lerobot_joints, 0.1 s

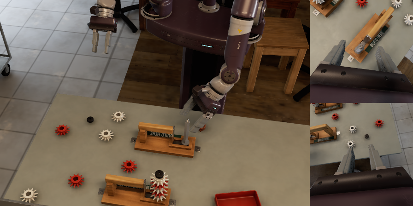R joints 44 -15 49 127 -82 -37 -151, 353 -289 1104, 67 18 -72, 26 -97 0, 36. L joints 5 5 66 87 -85 -27 -139, 464 122 1004, 42 -42 -81, -70 -71 0, 76. Torso joints 820. Base. Camera 1346 386 2001, -65 -29 -71, -42 91 1
{"right_j1.pos": 44.4, "right_j2.pos": -15.0, "right_j3.pos": 48.8, "right_j4.pos": 126.5, "right_j5.pos": -81.9, "right_j6.pos": -37.0, "right_j7.pos": -150.7, "right_grip.pos": 39, "left_j1.pos": 4.8, "left_j2.pos": 5.0, "left_j3.pos": 65.8, "left_j4.pos": 86.6, "left_j5.pos": -84.8, "left_j6.pos": -26.9, "left_j7.pos": -139.3, "left_grip.pos": 81, "t1.pos": 820.1, "forward.pos": 0.0, "left.pos": 0.0, "turn_left.pos": 0.0}

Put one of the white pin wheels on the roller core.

{"right_j1.pos": 44.4, "right_j2.pos": -15.0, "right_j3.pos": 48.8, "right_j4.pos": 126.5, "right_j5.pos": -81.9, "right_j6.pos": -37.0, "right_j7.pos": -150.7, "right_grip.pos": 39, "left_j1.pos": 4.5, "left_j2.pos": 2.5, "left_j3.pos": 58.8, "left_j4.pos": 93.0, "left_j5.pos": -90.7, "left_j6.pos": -26.7, "left_j7.pos": -132.3, "left_grip.pos": 81, "t1.pos": 820.1, "forward.pos": 0.0, "left.pos": -0.2, "turn_left.pos": 0.0}
